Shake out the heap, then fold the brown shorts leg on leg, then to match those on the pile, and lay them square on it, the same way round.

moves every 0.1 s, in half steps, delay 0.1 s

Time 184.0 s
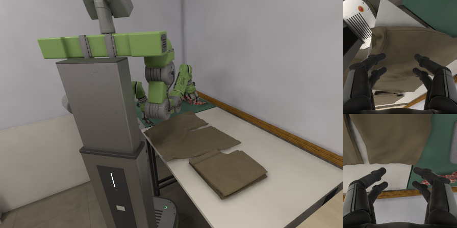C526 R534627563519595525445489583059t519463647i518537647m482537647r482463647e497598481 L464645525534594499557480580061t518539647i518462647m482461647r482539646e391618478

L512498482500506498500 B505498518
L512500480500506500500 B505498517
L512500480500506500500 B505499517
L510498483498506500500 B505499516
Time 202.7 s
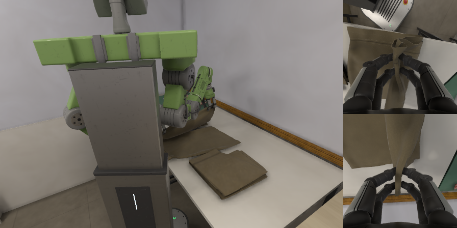C526 R561629528516598510456498590000t519491646i518507647m482507646r482491646e521598456 L477649485515599506441504581001t519503647i518486647m482491647r482507647e413620438

B463479500
B472483500
B482489500
hold
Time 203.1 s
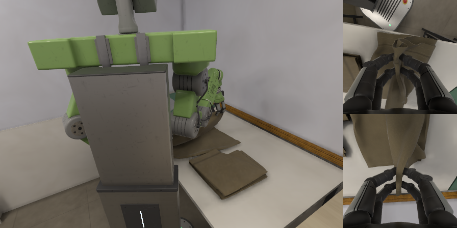C526 R572629508516598510456498590000t519491646i518507647m482507646r482491646e530598439 L488649465515599507441503581001t519503647i518486647m482491647r482507647e422621421

hold
hold
L496500502
hold
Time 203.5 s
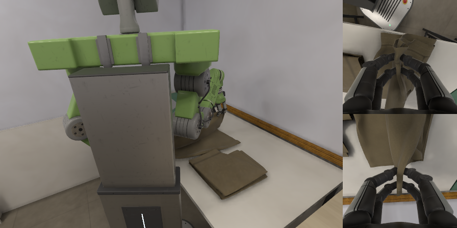C526 R572629507516598510456498590000t519491646i518507647m482507646r482491646e531598437 L489649464515599507441503581001t519503647i518486647m482491647r482507647e423621419

hold
hold
hold
hold
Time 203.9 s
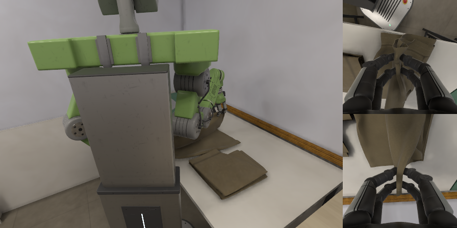C526 R572629507516598510456498590000t519491646i518507647m482507646r482491646e531598437 L489649464515599507441503581001t519503647i518486647m482491647r482507647e423621420

hold
hold
R499498494 L499498496
R503506490502498502500 L501502494502502502500
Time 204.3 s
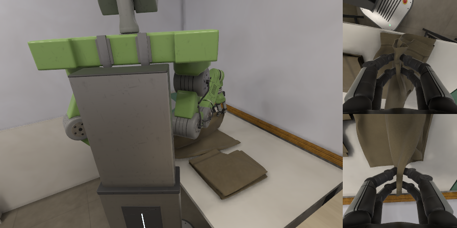C526 R572629507516598510456498590000t519491646i518507647m482507646r482491646e531598437 L489649464515599507441503581001t519503647i518486647m482491647r482507647e423621420

R506516485506498503500 L501506492504506501500
R508522481509498505500 L501508490506508501500
R509524479509496505500 L503510490506508501500
R511528474509494505500 L503512490506510503500
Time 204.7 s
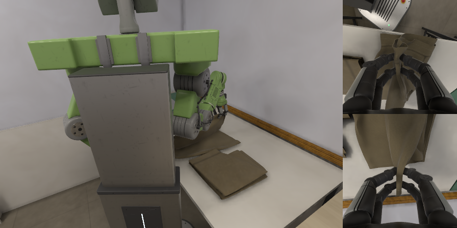C526 R574632505513598514455494589000t519491646i518507647m482507646r482491646e530600434 L489651463514599509444501583001t519503647i518486647m482491647r482507647e422621419

R513532472509494507500 L504512487508510503500
R514536470509496507500 L504514485508512503500
R516536470511496507500 L504514487508512503500
R516536470513494508500 L502514488510512503500
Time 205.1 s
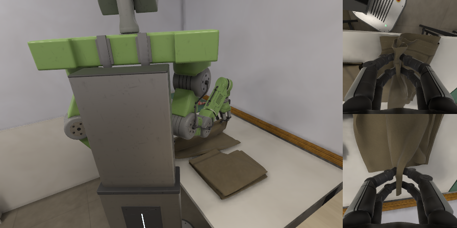C526 R577640499508598521452485587000t519491646i518507647m482507647r482491646e529605428 L490654461513598514451495587001t519503647i518486647m482491647r482507647e420622418

R516536470513494508500 L504514485510512503500
R516536470511494509500 L504516485509512505500
R516538468511494511500 L504516487507512507500
R516536470511494511500 L504514487507512507500
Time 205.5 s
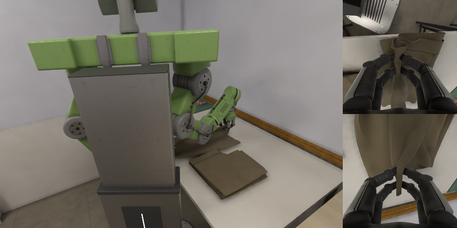C526 R580648493500595530450474582000t519491646i518507647m482507647r482491646e528610423 L492657459511597520459487590001t519503647i518486647m482491647r482507647e419623417

R516534472509494511500 L502512488507512507500
R515532474507494511500 L502512488505512509500
R513530476507494511500 L502512488505510507500
R513528476509496511500 L503510490505508505500
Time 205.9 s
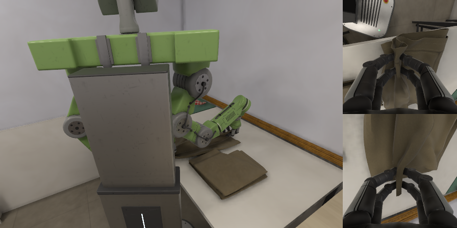C526 R584656487490592537449463578000t519491646i518507647m482507647r482491646e528612421 L493660456507597523469480593001t519503647i518486647m482491647r482507647e419623418

R513522478507496509500 L501510492505508505500
R510520481505496507500 L501508492505508505500
R508516487505496505500 L501506492505506505500
R503508492 L499504496502504502500
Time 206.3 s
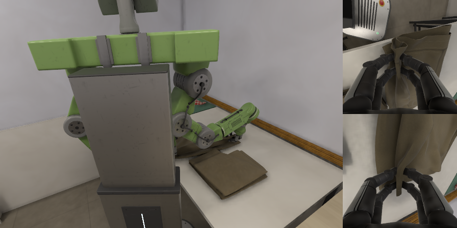C526 R587662483481589541449455574000t519491646i518507647m482507647r482491646e531613421 L494662455504596527475475594001t519504647i518487647m482491647r482507647e420624418

R499502496502500500500 L498502498500502500500
hold
hold
hold
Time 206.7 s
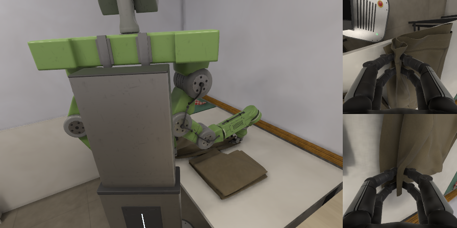C526 R587663482480588543449453572000t519491646i518507647m482507647r482491646e531614421 L494663454504596527477474594001t519504647i518487647m482491647r482507647e420624418

hold
R498498500
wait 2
R493488509498500498500 L495494507500498498500
R488476518497502494500 L490490515498498496500
R483470524497504492500 L486488520497496494500
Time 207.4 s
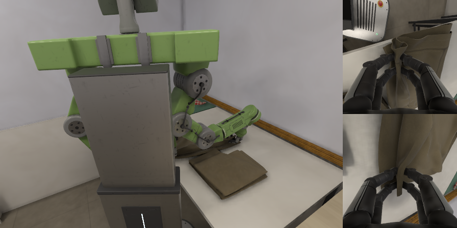C526 R587662483480589542449454573000t519491646i518507647m482507647r482491646e531613421 L493663455504596527476475594001t519504647i518487647m482491647r482507647e420624418

R480466529495504493500 L485486522497496492500
R480460533495504493500 L483482526497496492500
R478458535495504491500 L482480529497494492500
R475456540495504491500 L482478531495494491500
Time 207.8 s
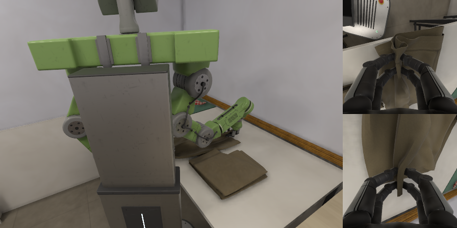C526 R584656488486591539449459576000t519491646i518507647m482507647r482491646e529612422 L491660459508597525473478594001t519503647i518486647m482491647r482507647e418623417

R473452544495504491500 L480476533495494491500
R470450548494504489500 L478474535497492490500
R468450551494506489500 L479472537497492490500
R469450553494506489500 L477470539497494492500
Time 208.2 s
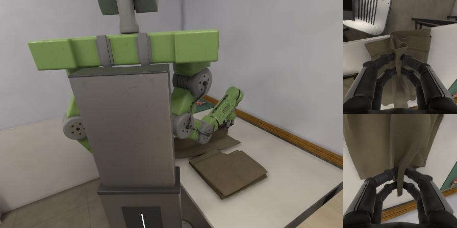C526 R578645499496594535449468579000t519491646i518507647m482507647r482491646e529609424 L487655467514597521466485593001t519503647i518486647m482491647r482507647e417623416

R467450555497504490500 L477468539499494492500
R467450557499504490500 L477468539499494492500
R465450557499504490500 L477468539497494492500
R465452557497504490500e506482546 L479468539499494492500
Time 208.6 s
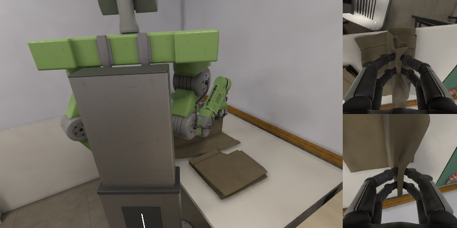C526 R571634511505595532450475583000t519491646i518507647m482507646r482491646e530604431 L482648476520596520461489591001t519503647i518486647m482491647r482507647e419622417

R467454557497504490500 L479468537499494494500
R469458554499502490500 L478468535499494494500
R468460551499502492500 L480470533499494494500
R470464546499504492500 L482472529499496494500
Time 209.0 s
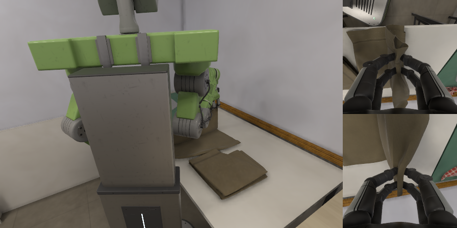C526 R564625524513595529450481585000t519491646i518507647m482507646r482491646e530599441 L478641485524595519457493590001t519503647i518486647m482491647r482507647e422620420

R473466544499504492500 L483474526499496494500
R477470537499502494500 L485476524499496496500
R480476531499502496500 L486480520499496496500
R488486518 L491488511500498498500
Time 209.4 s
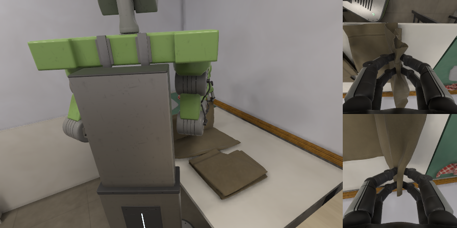C526 R558618534519594527452485586000t519491646i518507647m482507646r482491646e529594450 L474636491528594519454496588001t519503647i518486647m482491647r482507647e424618423

R496494502502500498500
hold
hold
hold
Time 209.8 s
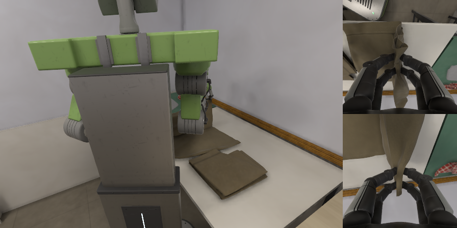C526 R557616536520594527452485586000t519491646i518507647m482507646r482491646e529593452 L473634493529594519453497588001t519503647i518486647m482491647r482507647e425618425

hold
hold
hold
hold
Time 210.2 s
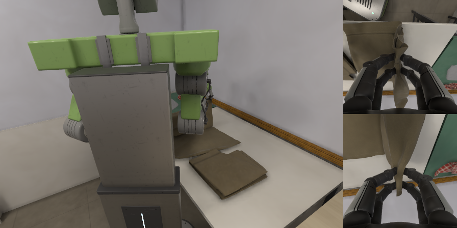C526 R557616536520594527452485586000t519491646i518507647m482507646r482491646e529593452 L473634493528594519453497588001t519503647i518486647m482491647r482507647e425618425

hold
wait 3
R498490500 L498494498500500498500
R497484504502500498500 L498490500501500496500
R495478505503500496500 L498488500501500496500
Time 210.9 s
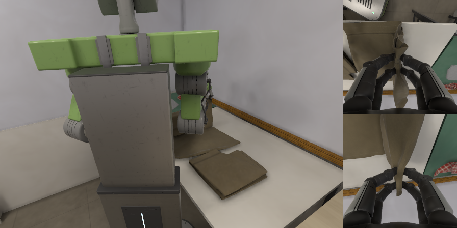C526 R557615537520594528452485586000t519491646i518507647m482507646r482491646e529592453 L473633493529594519453497588001t519503647i518486647m482491647r482507647e425617425

R493474505503500496500 L496488501501500496500
R495476505503500496500 L496488501503500496500e497492494
R496480502504500498500 L498490500503500496500e497494494
R496488501 L498494498
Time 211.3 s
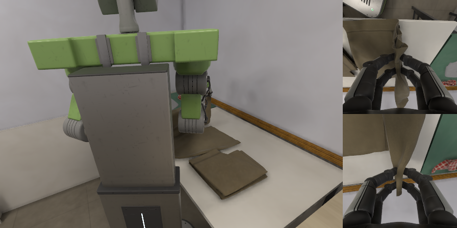C526 R556610538523593530451485586000t519491646i518507647m482507646r482491646e528591454 L473631494532592521453497588001t519503647i518486647m482491647r482507647e424617424

hold
L500498498
hold
R500498498
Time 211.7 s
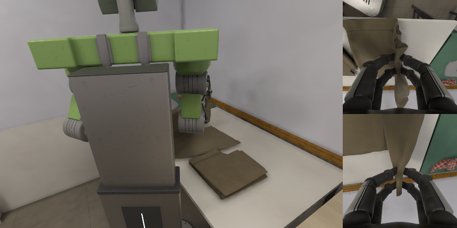C526 R555610539523592530451484586000t519491646i518507647m482507646r482491646e528590454 L473631494533592521453497588001t519503647i518486647m482491647r482507647e424617424

hold
R499496496
hold
hold
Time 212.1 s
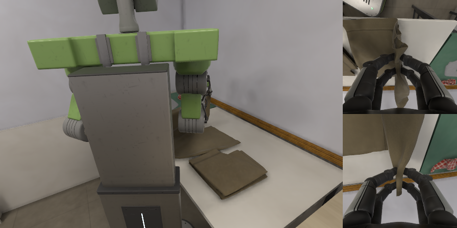C526 R556610539523592530451484586000t519491646i518507647m482507646r482491646e528590454 L473631494533592521453497588001t519503647i518486647m482491647r482507647e424617424

R500498498
hold
hold
hold
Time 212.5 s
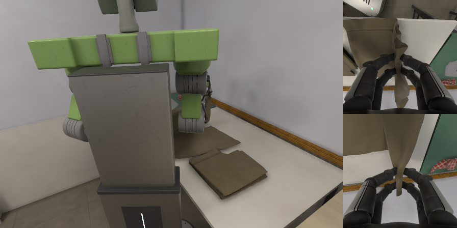C526 R556610539523592530451484586000t519491646i518507647m482507646r482491646e528590454 L473631494533592521453497588001t519503647i518486647m482491647r482507647e424617424

hold
hold
hold
hold
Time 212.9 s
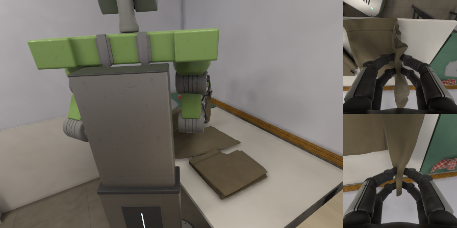C526 R556610538523592530451484586000t519491646i518507647m482507646r482491646e528590454 L473631494533592521453497588001t519503647i518486647m482491647r482507647e424617424

hold
hold
hold
hold
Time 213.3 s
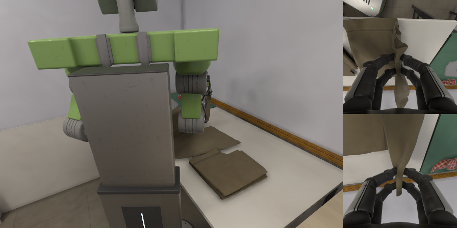C526 R556610538523592530451484586000t519491646i518507647m482507646r482491646e528590454 L473631494533592521453497588001t519503647i518486647m482491647r482507647e424617424

hold
hold
R505502489502500500500 L501504494500500502500
R510506481502498502500 L503508492501502504500
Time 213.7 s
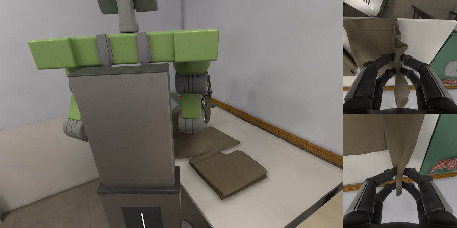C526 R556610538523592530451484586000t519491646i518507647m482507646r482491646e528590454 L473631494533592521453497588001t519503647i518486647m482491647r482507647e424617424

R511508474502498504500 L503512490501502504500
R513512472503500506500 L502514488501502504500
R514516470503500506500 L504516485501502506500
R516518470503498506500 L506518485501502508500
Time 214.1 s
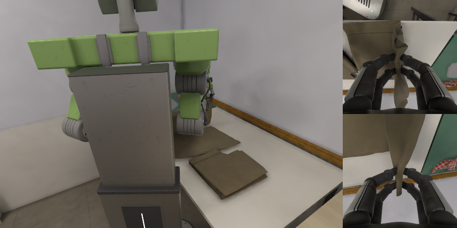C526 R558612533520592533451481585000t519491646i518507647m482507646r482491646e529593449 L474634492530593521454495589001t519503647i518486647m482491647r482507647e424617423

R516522468503498506500 L508520483503502508500
R518528465501498506500 L510522481503504506500
R519536463501496508500 L511524478501504506500
R521544461501494510500 L511524474501504508500
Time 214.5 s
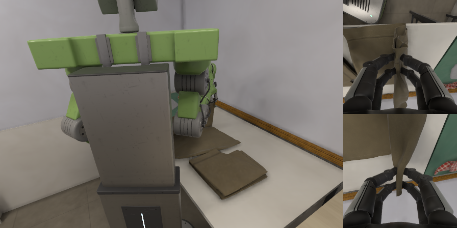C526 R562618526515593534451477584000t519491646i518507647m482507646r482491646e530597442 L476639488525594521457491590001t519503647i518486647m482491647r482507647e423619420

R521550461501496510500 L513526472503504508500
R523554459501496510500 L514528470503506508500
R523556459501494510500 L514528470503506508500
R523558459499494510500 L514530470503504510500
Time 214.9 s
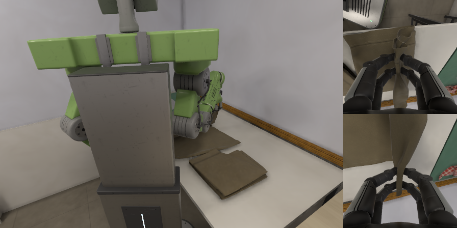C526 R567630518506593536449472582000t519491646i518507647m482507646r482491646e530602434 L479645482520595522461487591001t519503647i518486647m482491647r482507647e421620418

R523556457501496510500 L514528468503504510500
R523552457501496508500 L514526470503506508500
R523546457503496508500 L512526470503506508500
R523544457503496510500 L512524470501506508500
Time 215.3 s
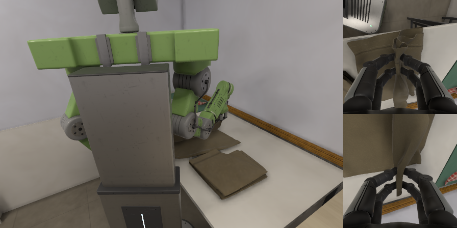C526 R572642509498593536449468579000t519491646i518507647m482507646r482491646e529607428 L482652476514596524465482592001t519503647i518487647m482491647r482507647e419621416

R523542457505496509500 L512522470501506506500
R521540457505496507500 L512522470503506506500
R521536459503496508500 L513520472503506506500
R519534461503496508500 L511518474503504506500
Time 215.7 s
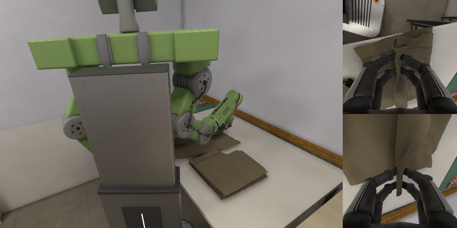C526 R577652500490591539449461577000t519491646i518507647m482507646r482491646e529610424 L485657470510596525470479593001t519504647i518487647m482491647r482507647e418622416

R517532463503496506500 L511516476503504506500
R518528465503498506500 L509514479503504506500
R516524468503498506500 L507514479501504506500
R514522472503496506500 L508512481501504506500
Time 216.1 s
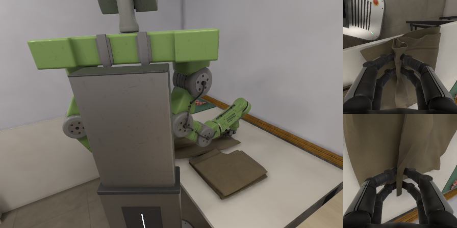C526 R581659492484590541449457574000t519491646i518507647m482507646r482491646e529611422 L488661465506596527474476593001t519504647i518487647m482491647r482507647e418623417

R513520476502498504500 L506510483501504504500
R511516478502498504500 L506508485500504502500
R506508485 L503504490
hold
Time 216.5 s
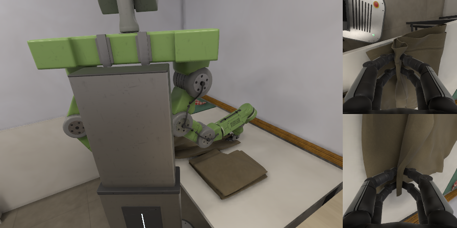C526 R584663488480588543449453572000t519491646i518507647m482507646r482491646e531612422 L490663462504596527477474594001t519504647i518487647m482491647r482507647e418623417

R498498498
hold
hold
hold
R500498498494502497500t499522488i500467478m500468479r500531481 L498500496496498501500t499477485i500535480m500536477r500466478
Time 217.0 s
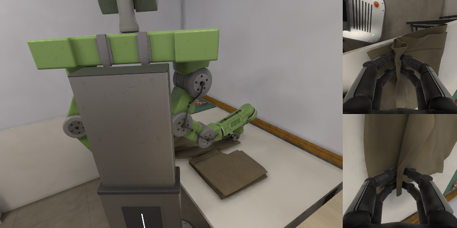C526 R584663487480588542449454572000t519491646i518507647m482507646r482491646e531613422 L490663462504596527477475594001t519504647i518487647m482491647r482507647e418623417

R500498498487502494500t499503496i500490492m500490492r500510493 L498500496492498499500t499498495i500514493m500513492r500489492
R499498496485502492500t499481500i500518499m500519500r500483500 L497498494490498497500t499523499i500487499m500484498r500518499
R501498496485502492500t500473501i500529500m500529500r500473501 L495498495490498497500t499529500i500477501m500473500r500529500
R501498496485504492500t500474502i500532502m500532502r500470502 L495498495490498499500t500530500i500472501m500469500r500532501
